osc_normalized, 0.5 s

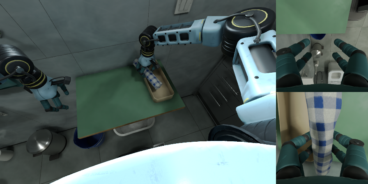R 541 -182 937, 0 0 -100, -33 94 0, 32, tips 18 -23 130, 19 25 131, -19 25 131, -19 -23 130. L 417 229 1022, 0 0 -100, -100 0 0, 52, tips 19 34 131, 19 -34 131, -19 -34 131, -19 34 131. Base. Camera 120 -18 1458, 50 -14 -86, -27 -96 0

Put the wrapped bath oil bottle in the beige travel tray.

[-0.034, -0.282, -0.033, 0.006, -0.005, -0.392, 0.69, 0.000, -0.007, 0.002, 0.000, 0.000, 0.000, 0.000, 0.006, 0.000, 0.000, 0.000, 0.000, 0.000, -0.004, 0.001, 0.000, 0.000, 0.000, 0.07, 0.000, 0.000, 0.000, 0.000, 0.000, 0.000, 0.000, 0.000, 0.000, 0.000, 0.000, 0.000, 0.000, 0.000, 0.000]
